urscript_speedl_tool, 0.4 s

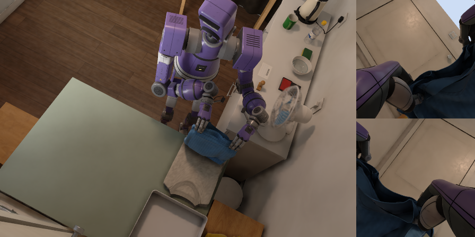R 349 1366 541, -18 76 -63, -21 -65 -73, 2, tips 14 44 122, 18 61 126, 4 60 126, -13 55 122. L 511 1366 462, -41 75 -51, 46 66 60, 1, tips 22 -43 121, 19 -62 126, 5 -58 125, -13 -54 122. Base. Camera 2426, 15 91 40, 99 -16 0

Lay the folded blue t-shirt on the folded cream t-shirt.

speedl(in_tool([-0.010, 0.017, 0.067, 0.12, 0.00, 0.00]), a=5) # right
rq_move(255) # right
set_thumb([0.000, 0.000, 0.000]) # right
set_index([0.000, 0.000, 0.000]) # right
set_middle([0.000, 0.000, 0.000]) # right
set_ring([0.000, 0.000, 0.000]) # right
speedl(in_tool([-0.012, -0.017, 0.066, -0.14, -0.01, 0.01]), a=5) # left
rq_move(255) # left
set_thumb([0.000, 0.000, 0.000]) # left
set_index([0.000, 0.000, 0.000]) # left
set_middle([0.000, 0.000, 0.000]) # left
set_ring([0.000, 0.000, 0.000]) # left
set_base([0.000, 0.000, 0.000])
